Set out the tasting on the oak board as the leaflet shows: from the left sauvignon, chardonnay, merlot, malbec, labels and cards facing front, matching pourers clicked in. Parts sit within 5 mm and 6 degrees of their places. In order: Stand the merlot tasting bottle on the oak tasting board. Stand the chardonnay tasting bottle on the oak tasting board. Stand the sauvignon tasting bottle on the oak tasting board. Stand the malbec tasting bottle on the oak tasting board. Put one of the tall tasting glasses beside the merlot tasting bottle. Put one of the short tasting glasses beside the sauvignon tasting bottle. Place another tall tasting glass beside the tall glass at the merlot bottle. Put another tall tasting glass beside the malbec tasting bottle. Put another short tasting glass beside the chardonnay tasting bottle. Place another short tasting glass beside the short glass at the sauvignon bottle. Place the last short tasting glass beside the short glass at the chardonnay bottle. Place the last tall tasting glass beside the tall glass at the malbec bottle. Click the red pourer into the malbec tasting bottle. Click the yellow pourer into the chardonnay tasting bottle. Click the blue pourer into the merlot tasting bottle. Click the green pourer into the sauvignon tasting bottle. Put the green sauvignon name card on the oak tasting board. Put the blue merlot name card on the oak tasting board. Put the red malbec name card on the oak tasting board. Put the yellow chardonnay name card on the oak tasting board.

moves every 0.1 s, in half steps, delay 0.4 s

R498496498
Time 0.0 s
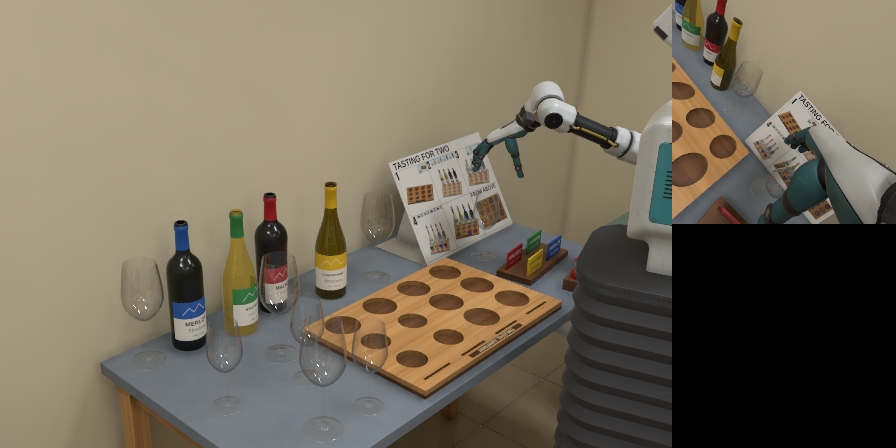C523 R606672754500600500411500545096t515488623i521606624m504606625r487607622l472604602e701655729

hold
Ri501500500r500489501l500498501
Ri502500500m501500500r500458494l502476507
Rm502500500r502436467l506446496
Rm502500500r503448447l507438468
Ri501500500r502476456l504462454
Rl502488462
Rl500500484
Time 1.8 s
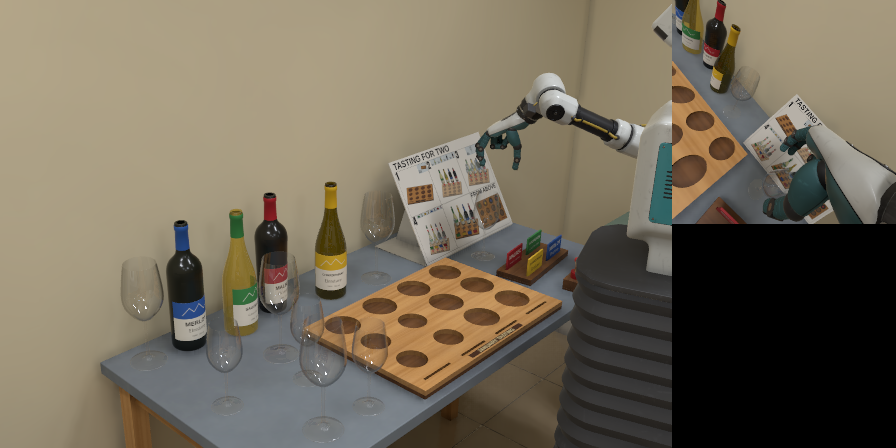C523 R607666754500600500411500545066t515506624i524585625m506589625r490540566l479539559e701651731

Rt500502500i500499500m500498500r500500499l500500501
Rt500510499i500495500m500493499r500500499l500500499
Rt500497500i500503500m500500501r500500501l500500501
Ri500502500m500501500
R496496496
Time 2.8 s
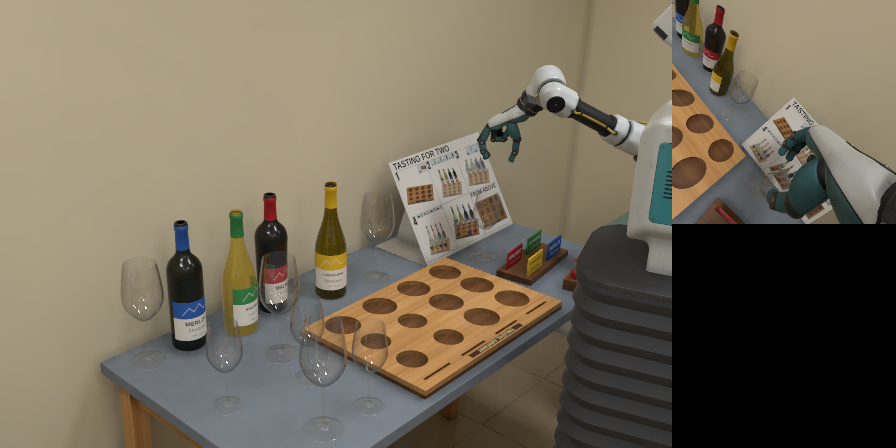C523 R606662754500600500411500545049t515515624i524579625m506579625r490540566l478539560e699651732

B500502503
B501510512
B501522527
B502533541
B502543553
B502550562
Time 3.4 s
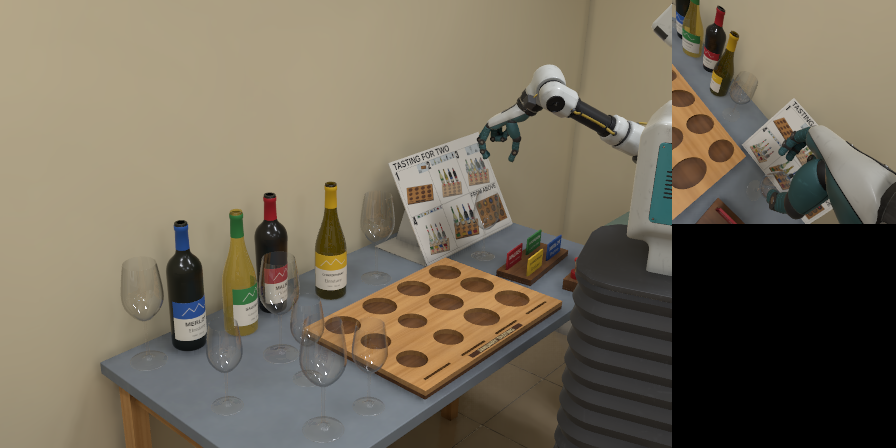C523 R606662754500600500411500545050t515514624i524579625m506579625r490540566l478539560e698651732

B501556569
B501558572
B501555570
B501553567
B501547559
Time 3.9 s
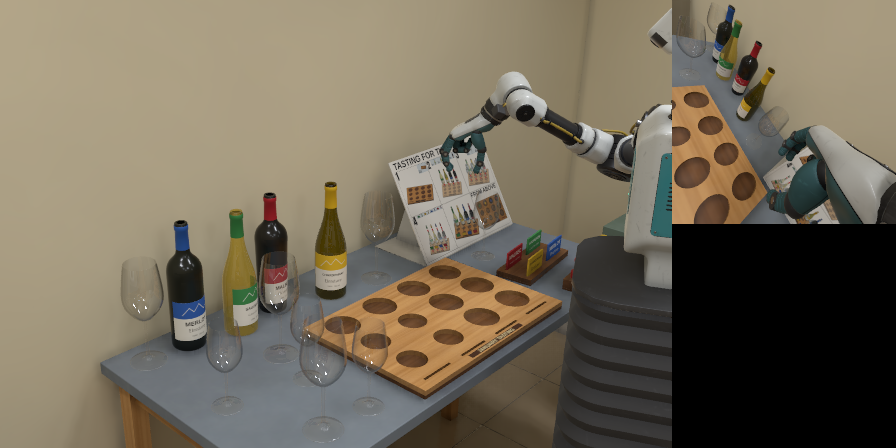C523 R575662725500600500404500529050t515514624i524579625m506579625r490540566l478539560e669652718

B502540550
B502529536
B501517522
B501506510
B505500507
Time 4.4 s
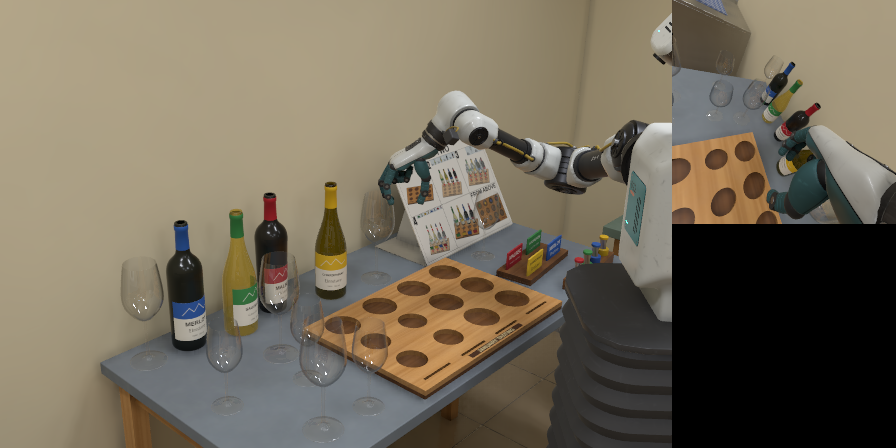C523 R538662671500600500400500504050t515514624i524579625m506579625r490540566l478539560e632651690

B513499515
B521500525
B529501535
B535501543
B541501549
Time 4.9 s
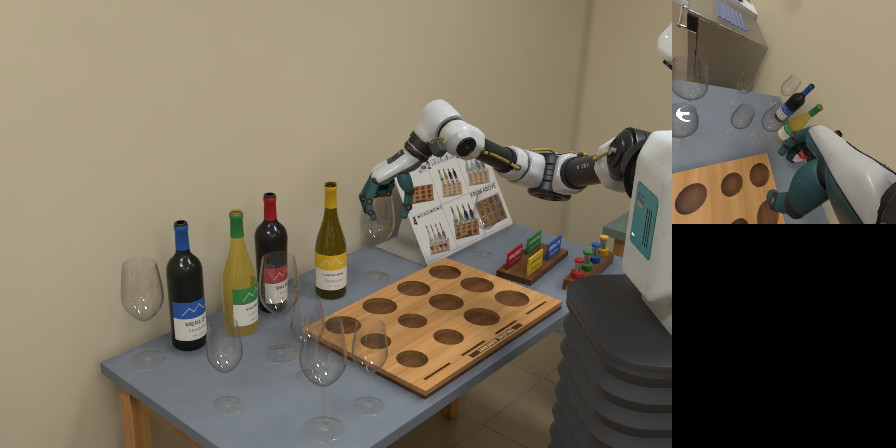C523 R529661654500600500400500496050t515514624i524579625m506579625r490540566l478539560e620650680

B545502554
B546502556
B546502557
B547502558
B545502555
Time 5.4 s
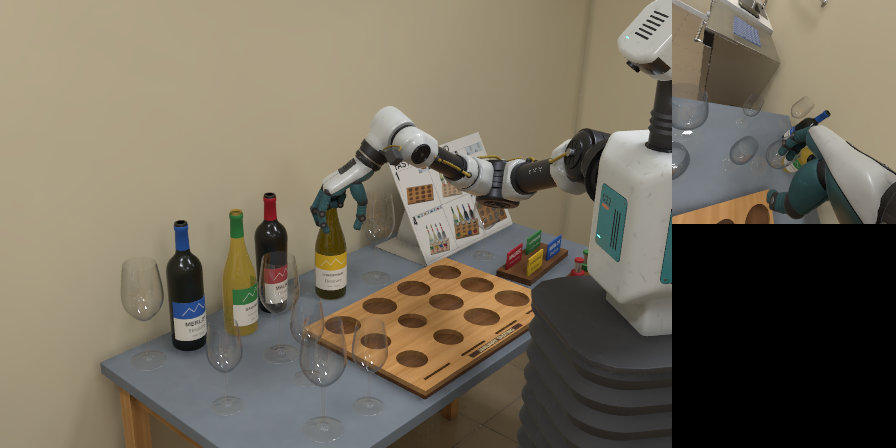C523 R501662635500600500402500482050t515514624i524579625m506579625r490540566l478539560e586652673

B540501550
B535501544
B529501536
B522501527
B514500517
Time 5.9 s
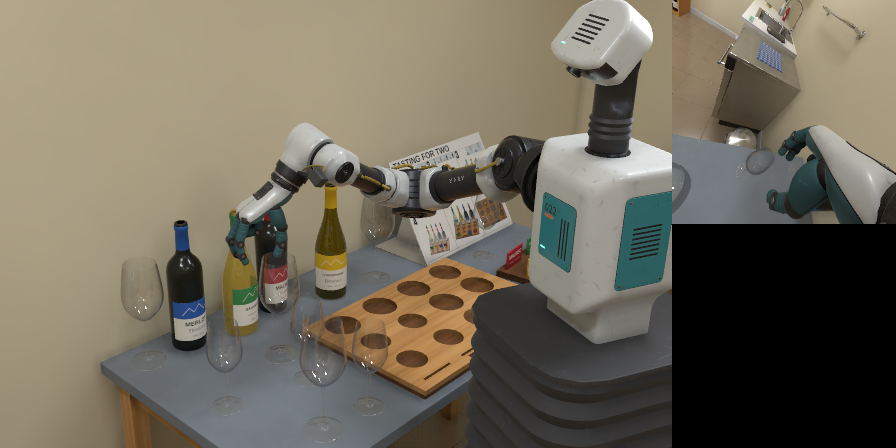C523 R463662599500600500408500461050t515514624i524579625m506579625r490540566l478539560e540651655

B506500508
hold
hold
hold
hold
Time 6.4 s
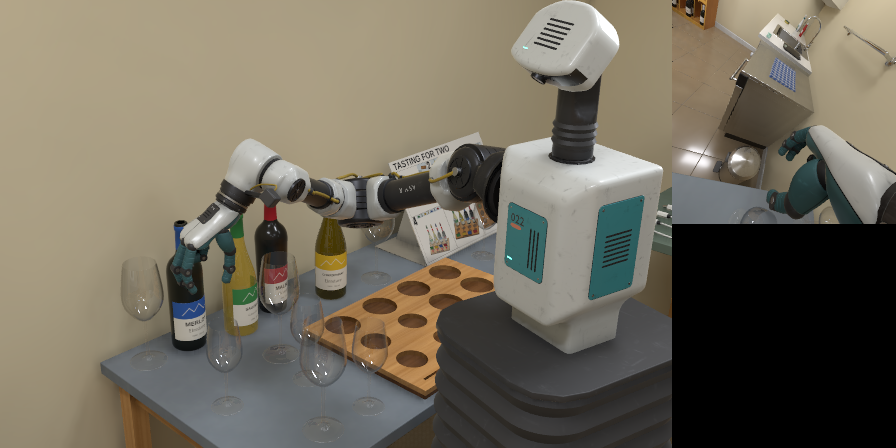C523 R445662574500600500413500450050t515514624i524579625m506579625r490540566l478539560e515650640

hold
hold
hold
hold
R498488502500502500500
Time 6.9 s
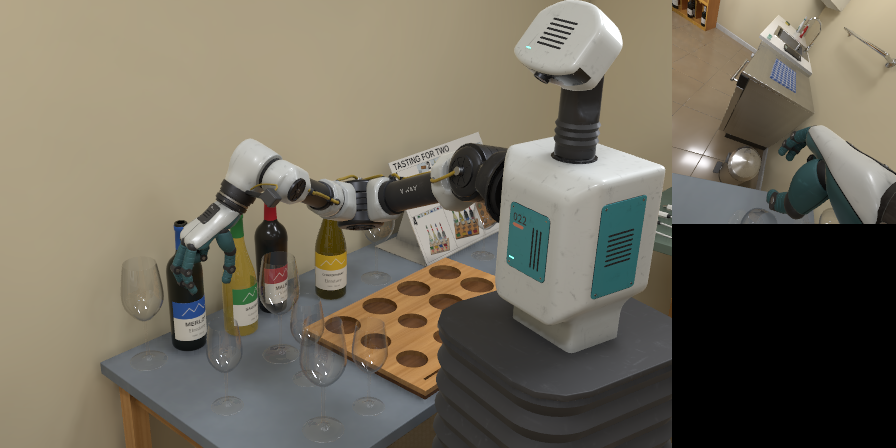C523 R446662574500600500414500450050t515514624i524579625m506579625r490540566l478539560e514651639

R491478507500506500500
R478474520500514500500
R464476534500524500500
R449478549500532500500
R440482556500538500500
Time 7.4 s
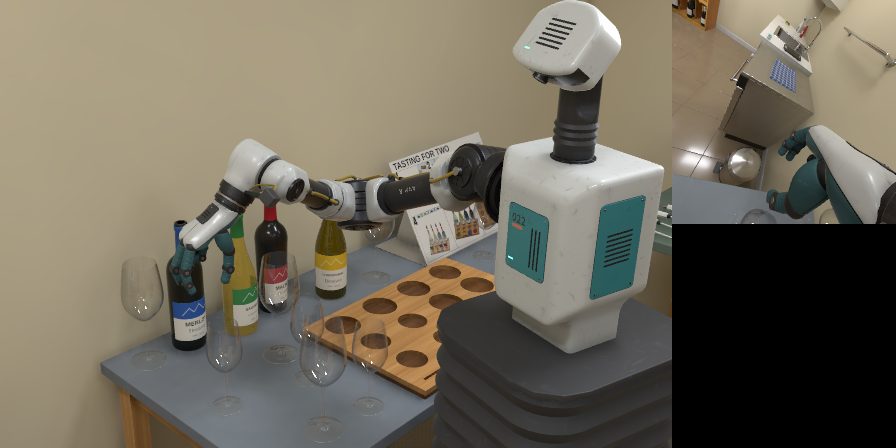C523 R445661574500600500413500450050t515514624i524579625m506579625r490540566l478539560e514651639

R437488560502540500500
R437492560502540500500
R437494562502542502500
R439496562502542502500
R449498565502540500500
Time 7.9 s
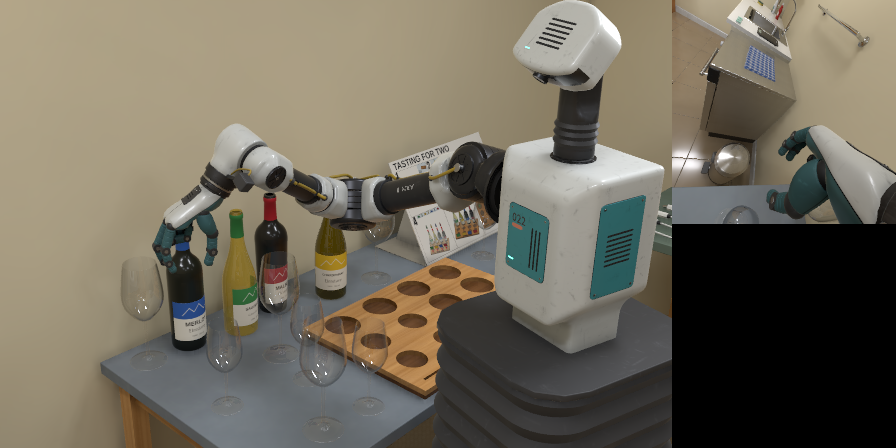C523 R435656585500600499405500470050t515514624i524579625m506579625r490540566l478539560e511651636

R455498568502540500500
R464498573502540500500
R474496574502540502500
R488496577502540502500
R497496582502542502500
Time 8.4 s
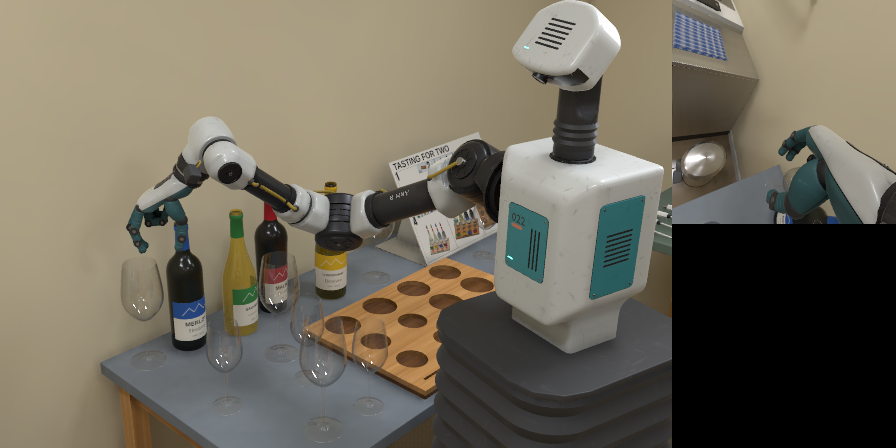C523 R419655601501600499400501505050t515514624i524579625m506579625r490540566l478539560e504654624

R505496587502542500500
R511496588502540500500
R517498586502540500500
R519500586500540500500
R519502588500540500500
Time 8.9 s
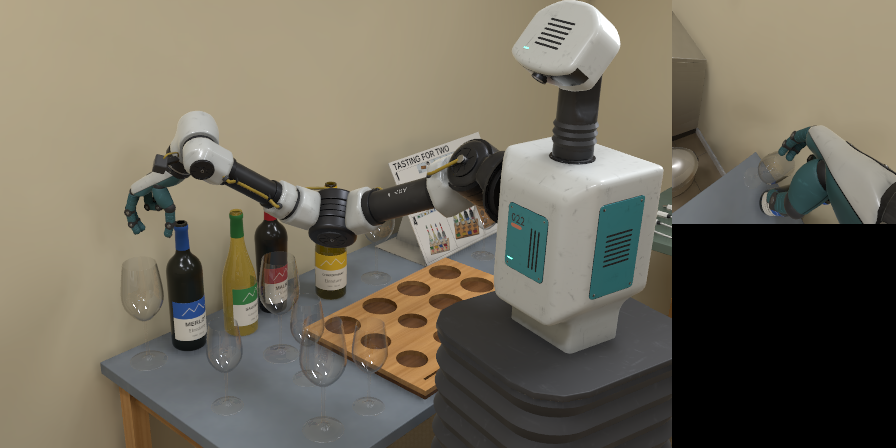C523 R413656620500600499408500540050t515514624i524579625m506579625r490540566l478539560e502651624

R517506588500540500500
R514512578502536500500
R513518564502530500500
R510520539502520500500
R508518521500510500500
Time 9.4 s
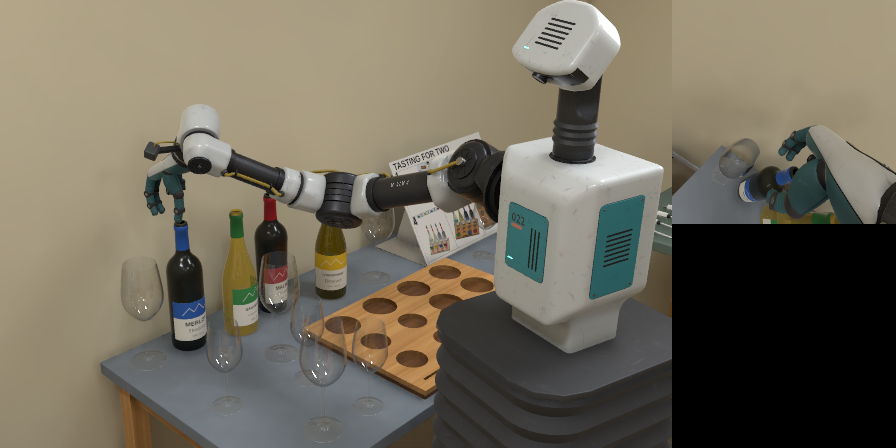C523 R416656643500600499428501569050t515514624i524579625m506579625r490540566l478539560e506645634

R505510507500504500500
hold
hold
R502496498
hold
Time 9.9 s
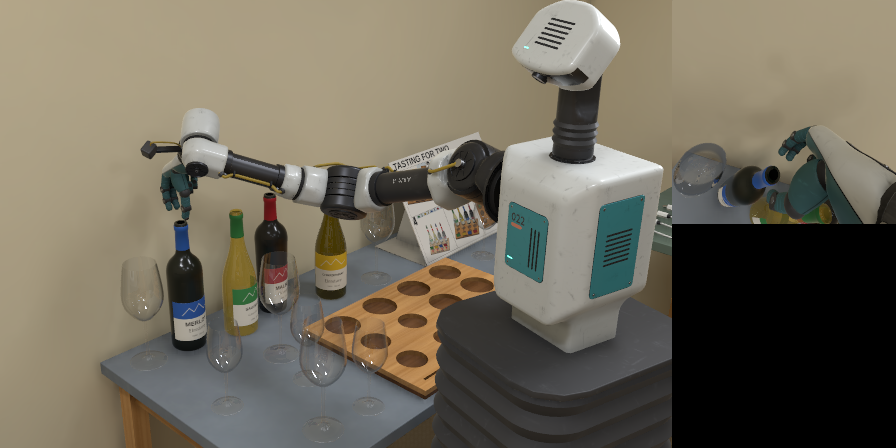C523 R418661657500600500445500584050t515514624i524579625m506579625r490540566l478539560e508644638

hold
hold
hold
R504496498
R506496499
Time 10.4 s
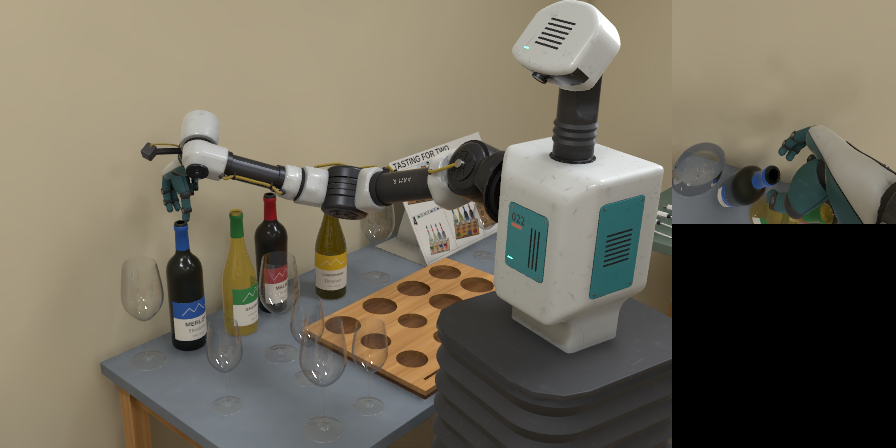C523 R418662658500600500446500584050t515514624i524579625m506579625r490540566l478539560e508644638

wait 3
R502506498
R502518498
R504538498
R504552498
R504552498
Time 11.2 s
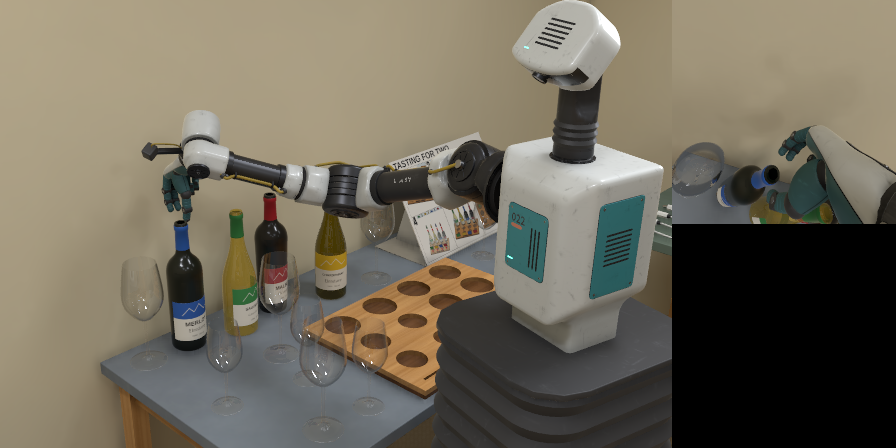C523 R419662658500600500446500584050t515514624i524579625m506579625r490540566l478539560e509643638

R502542498
R502528498
R504516498
R504506498
hold
